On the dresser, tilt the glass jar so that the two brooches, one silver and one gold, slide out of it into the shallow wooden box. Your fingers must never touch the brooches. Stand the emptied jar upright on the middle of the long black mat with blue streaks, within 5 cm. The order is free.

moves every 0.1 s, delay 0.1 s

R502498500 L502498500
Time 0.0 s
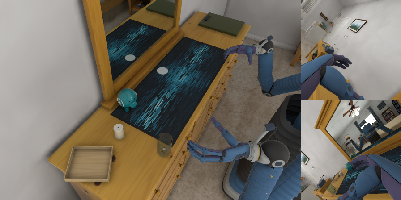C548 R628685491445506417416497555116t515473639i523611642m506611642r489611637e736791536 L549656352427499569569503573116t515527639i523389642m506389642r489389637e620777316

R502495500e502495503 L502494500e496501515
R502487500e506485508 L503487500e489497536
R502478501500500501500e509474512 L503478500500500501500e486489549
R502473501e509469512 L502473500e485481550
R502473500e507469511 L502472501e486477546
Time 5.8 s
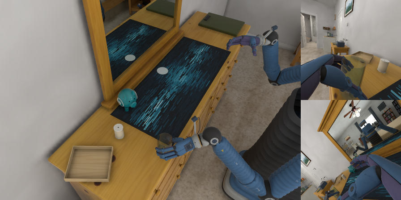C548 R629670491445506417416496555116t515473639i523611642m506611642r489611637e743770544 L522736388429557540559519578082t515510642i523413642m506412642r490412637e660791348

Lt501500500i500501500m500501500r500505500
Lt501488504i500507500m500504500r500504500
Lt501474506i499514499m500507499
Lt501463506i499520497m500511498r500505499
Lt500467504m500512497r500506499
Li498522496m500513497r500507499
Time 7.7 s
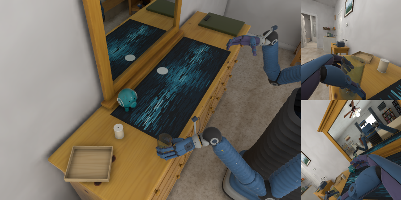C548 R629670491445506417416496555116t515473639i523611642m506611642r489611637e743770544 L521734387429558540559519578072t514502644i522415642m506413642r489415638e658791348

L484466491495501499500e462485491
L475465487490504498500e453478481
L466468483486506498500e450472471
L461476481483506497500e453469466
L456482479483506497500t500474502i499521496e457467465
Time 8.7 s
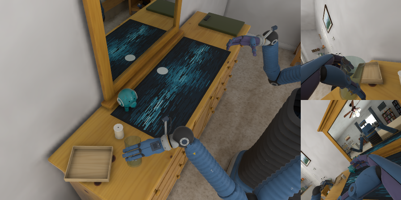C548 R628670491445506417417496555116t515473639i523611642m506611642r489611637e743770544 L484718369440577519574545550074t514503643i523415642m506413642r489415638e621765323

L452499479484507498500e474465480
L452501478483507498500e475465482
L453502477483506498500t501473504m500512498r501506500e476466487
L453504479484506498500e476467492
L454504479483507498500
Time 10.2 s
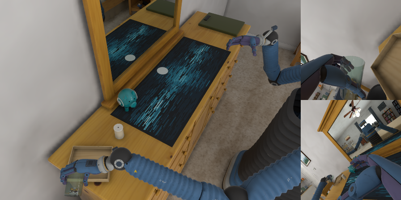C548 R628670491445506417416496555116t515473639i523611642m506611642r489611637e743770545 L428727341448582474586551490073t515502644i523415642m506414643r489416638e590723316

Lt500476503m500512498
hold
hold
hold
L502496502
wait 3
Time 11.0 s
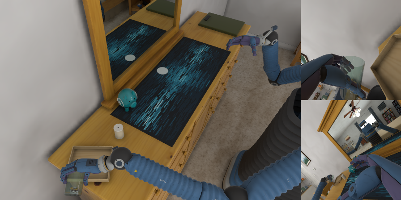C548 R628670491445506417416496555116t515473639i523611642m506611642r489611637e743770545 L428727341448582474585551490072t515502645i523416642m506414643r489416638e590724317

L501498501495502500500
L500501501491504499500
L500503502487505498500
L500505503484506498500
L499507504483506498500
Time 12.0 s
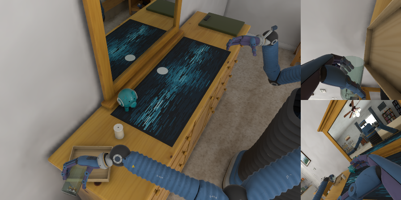C548 R628670491445506417416496555116t515473639i523611642m506611642r489611637e743770545 L426732343446567449583533455072t515502645i523416642m506414643r489416638e587719317

L501499505490504499500
L501499504491504499500
L501499503492503499500
L501498503492503499500
L502496504492503499500
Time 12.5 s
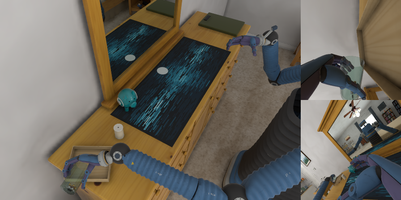C548 R628670491445506417416496555116t515473639i523611642m506611642r489611637e743770545 L425733344445560442581523446072t515502645i523416642m506414643r489416638e587718317

L502495504492503499500
L501494503493503499500
L501494503493503499500
L502493503492503499500
L502494504492503499500
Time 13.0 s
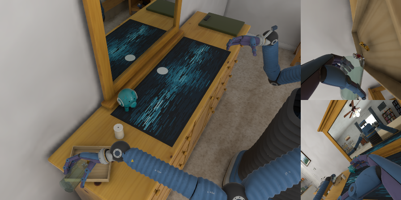C548 R628670491445506417416496555116t515473639i523611642m506611642r489611637e743770545 L425732346442552437578512438072t515502645i523416642m506414643r489416638e586716317

L502495504492502499500
L501495504492502499500
L501495503493503499500
L502495503494503499500
L502495502496501500500t500476502i498520497m499511498r501506499
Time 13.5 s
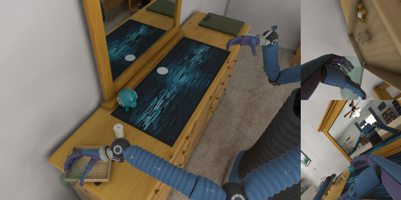C548 R628670491445506417416496555116t515473639i523611642m506611642r489611637e743770545 L425731347440544433575501434072t515502645i523416642m506414643r489416638e585714317

hold
hold
hold
L505485503504501501500
L509473508508501501500
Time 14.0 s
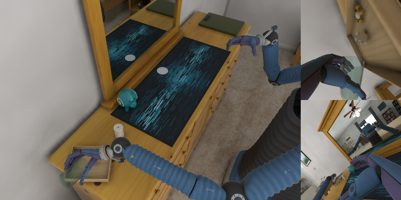C548 R628670491445506417416496555116t515473639i523611642m506611642r489611637e743770545 L425730348440542432575500433074t514503644i522415642m505414643r489416638e585714317

L517467517512500501500e502495492
L524469528515500502500
L529473535516501502500
L532478539517501501500
L534483541517500500500
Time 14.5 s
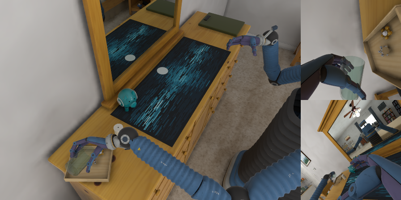C548 R628670491445506417416496555116t515473639i523611642m506611642r489611637e744770545 L435717361437556445573518434074t515503644i522415642m505414643r489416638e588715311

L535485542517500500500
L535487542517500500500
L535489542517500499500e504515506
L535491542517501498500
L535492542517501498500
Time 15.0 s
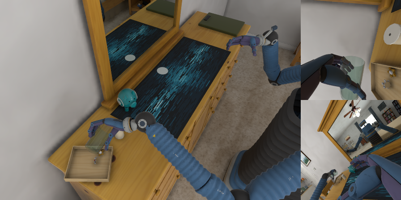C548 R628670491445506417416496555116t515473639i523611642m506611642r489611637e743770545 L453712384438570466573537443074t515503644i522415642m505414643r489416638e591722312

L535492542517500498500t499475503m501510498
L535493542516500498500
L535493542516500497500
L534494541516501497500
L534495541515501497500e504519521
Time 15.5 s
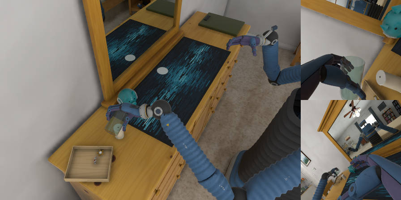C548 R628670491445506417416496555116t515473639i523611642m506611642r489611637e743770545 L471710407441580489575549456074t514503644i522415642m506414643r490416638e594733321

L534496541515500496500e505520523
L535496542515500496500e505521526
L535496542515501496500
L534497542515501495500
L534498542515500495500
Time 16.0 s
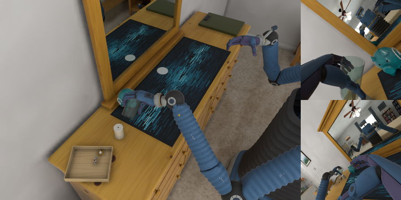C548 R628670491445506417416496555116t515473639i523611642m506611642r489611637e743770544 L487709428446583511578554468074t514503644i522415642m506414643r490416638e596742330

L534499542514500495500
L534498541514501494500
L534499541514501494500e511519533
L534500542513500494500e513519534
L534501542513500494500e514519536
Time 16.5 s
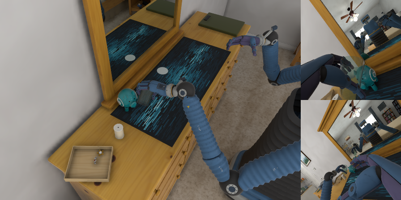C548 R628670491445506417416496555116t515473639i523611642m506611642r489611637e743770544 L506710453456582535584552483074t514503644i522415642m506414643r490416638e603756351

L535501542513501494500
L534502542512501493500t501475503i499519498r501506499
L533502542512500493500
L534503542512500493500
L534505541512501493500e523517536
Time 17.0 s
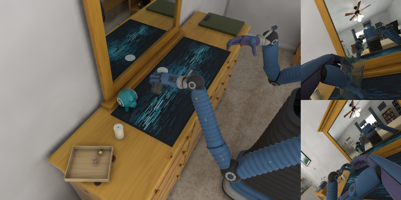C548 R628670491445506417416496555116t515473639i523611642m506611642r489611637e743770544 L524712477466577554590544494073t514503644i523415643m506414643r490416638e613766371

L533505541511501493500e524515534
L533506541511500493500e517509525
L533507541511500493500e509505514
L532510540510500493500e502501505
L532513540510501493500e499499502
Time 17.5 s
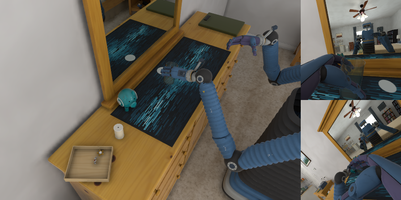C548 R629670491445506417416496555116t515473639i523611642m506611642r489611637e743770544 L542716500476568569595532501073t514503644i523415643m506414643r490416638e620770382

L531514538509501493500e500499503
L528517534507500494500e499499501
L525518530506500496500t502475503m499511498r500505499e503501504
L520520523e509506506
L515521518501501499500e504503501
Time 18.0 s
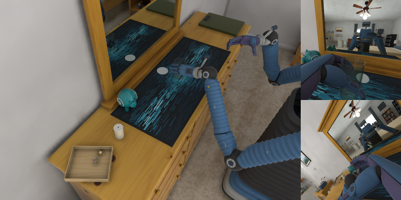C548 R629670491445506417416496555116t515473639i523611642m506611642r489611637e743770544 L557725519482560578597522505074t514503644i523415643m505414643r489416638e622771384

L510519511e494497492
L505515504e495497490
L503512501e501502495
L501508500e503503498
L501504499e502502499
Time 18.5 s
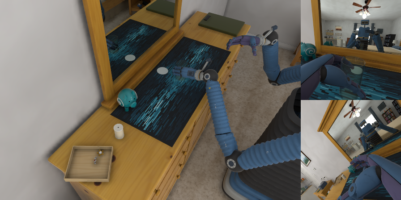C548 R629670491445506417416496555116t515473639i523611642m506611642r489611637e743770544 L560734524483560578597522504074t514503644i522415643m505414643r489416638e622771381

Le500500499
L500500499
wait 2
Lt500488502i499510499m500505499r500503500
L500499500t499500500i500500501m500501500r500500501
Lt500501502i500499500m500499500r500499500
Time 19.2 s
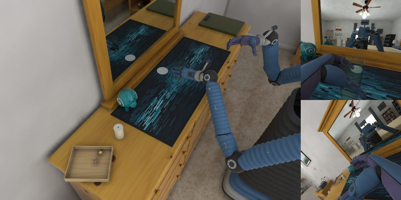C548 R629670491445506417416496555116t515473639i523611642m506611642r489611637e743770544 L560735524483560578597522504076t515504643i522414643m505413643r489415639e622771381

L500500499t500500502
Lt500501499i500499500m500499500r500499499
L501498498t500503497m500498500r500498500
L501498497t500506498i500495500m500495500r500494500
L501498496t500511498i500488499m500489499r500488500
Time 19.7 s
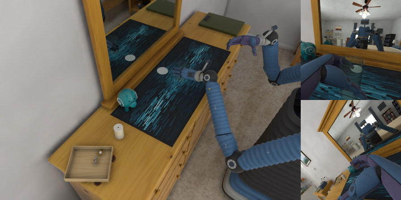C548 R629670491445506417416496555116t515473639i523611642m506611642r489611637e743770544 L560735524483560578597522504082t515507643i523412644m505410643r489412638e622772380

L501498493t500515498i500486499m501487499r500485499
L502496489t500515496i500486499m501487499r500486499
L504493481t501510497i500489500m501489500r500488500
L506488474i500492500m500492500r500491500
L508481467t500503499e496499476
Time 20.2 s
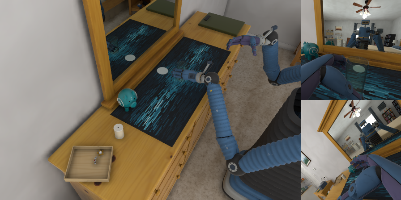C548 R629670491445506417416496555116t515473639i523611642m506611642r489611637e743770544 L562733516483560578597522504116t515525639i523391643m506391643r489390638e622773375

L508473462e492496475
L508465463e489493479
L507461468e486491486
L505459475e484488494
L504461481e484488500
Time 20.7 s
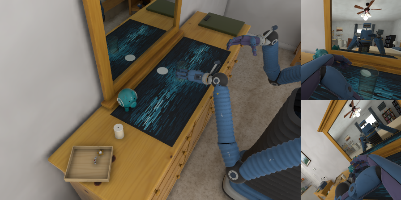C548 R629670491445506417416496555116t515473639i523611642m506611642r489611637e743770544 L565716499483560578597522504116t515527639i523390643m506389642r489389638e616769366

L503469488e487489503
L502478493e491492503
L502488497e496496502
Le499499501
L500498499
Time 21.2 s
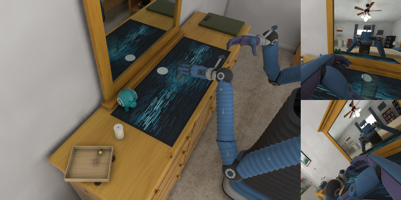C548 R629670491445506417416496555116t515473639i523611642m506611642r489611637e743770544 L566707496483560578597522504116t515527639i523390643m506389642r489389638e612765367

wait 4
L501499498
L500499498
hold
hold
hold
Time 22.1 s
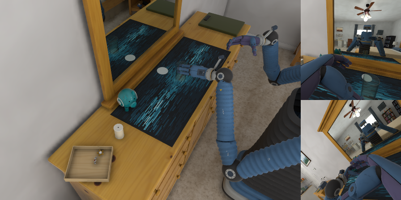C548 R629670491445506417416496555116t515473639i523611642m506611642r489611637e743770544 L566707496483560578597522504116t515527639i523390643m506389642r489389638e612765366

hold
hold
hold
L501499499
hold
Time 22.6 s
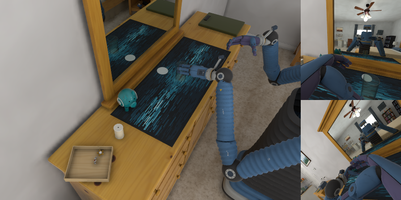C548 R629670491445506417416496555116t515473639i523611642m506611642r489611637e743770544 L566707496483560578597522504116t515527639i523390643m506389642r489389638e612765366

hold
hold
hold
hold
hold
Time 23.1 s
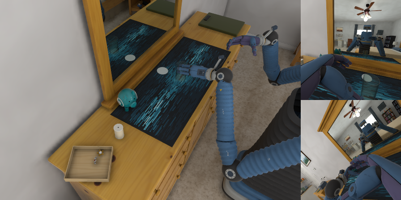C548 R629670491445506417416496555116t515473639i523611642m506611642r489611637e743770544 L566707496483560578597522504116t515527639i523390643m506389642r489389638e612765366

done
